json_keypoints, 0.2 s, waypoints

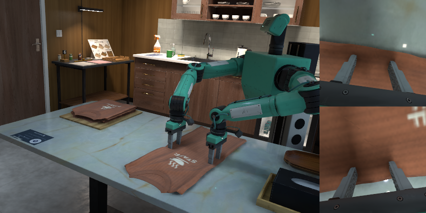R 634 174 778, 0 0 -100, 76 65 0, 60. L 491 341 777, 0 0 -100, 76 65 0, 60. Base. Camera 990 1397 1338, -21 -94 -28, -98 20 6
{"right": {"points": [633.2, 174.4, 897.6, 603.3, 147.8, 777.6, 664.2, 199.8, 777.6]}, "left": {"points": [490.8, 340.7, 896.5, 521.1, 366.5, 776.5, 460.7, 314.5, 776.5]}, "base": [0.0, 0.0, 0.000]}

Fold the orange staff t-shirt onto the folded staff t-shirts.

{"right": {"points": [633.8, 174.0, 895.2, 603.7, 147.3, 775.3, 664.6, 199.3, 775.2]}, "left": {"points": [491.1, 340.9, 893.5, 521.2, 366.7, 773.5, 460.8, 314.6, 773.6]}}
